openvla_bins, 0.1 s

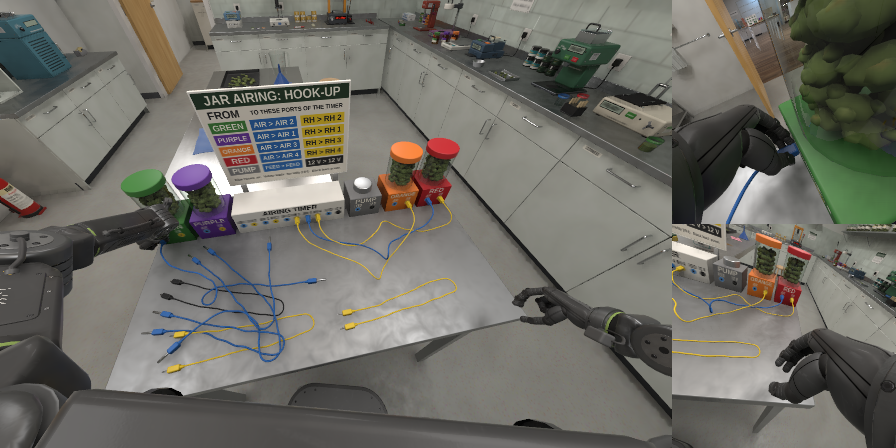R 420 195 503, -37 55 75, 16 -76 63, 21, tips 12 22 104, 20 56 105, 5 56 105, -8 34 55, -18 33 50. L -580 51 750, -8 32 94, 98 -16 13, 7, tips 10 -29 104, 19 -49 105, 6 -50 104, -8 -36 47, -18 -35 42. Base. Head 4 50. Camera 652, 0 -64 -76

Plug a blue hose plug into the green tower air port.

128 128 129 128 128 128 66 128 128 128 128 128 128 128 128 128 128 128 128 128 128 128 128 128 128 128 128 128 0 126 140 131 129 122 130 129 122 130 128 128 128 128 128 128 128 128 128 128 128
